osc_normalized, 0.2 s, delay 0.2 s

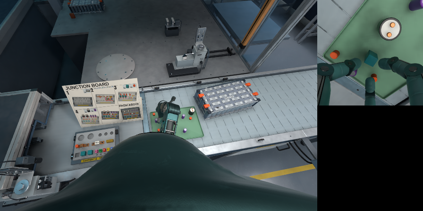R 446 -65 75, 0 0 -100, -95 -31 0, 35, tips 0 -26 152, 22 13 152, -22 13 152. Base. Camera 96 -5 855, 50 -4 -87, -8 -100 0

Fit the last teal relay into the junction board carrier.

[0.002, 0.000, -0.086, 0.000, 0.000, 0.000, 0.52, 0.000, 0.000, 0.000, 0.000, 0.000, 0.000, 0.000, 0.000, 0.000, 0.000, 0.000, 0.000]
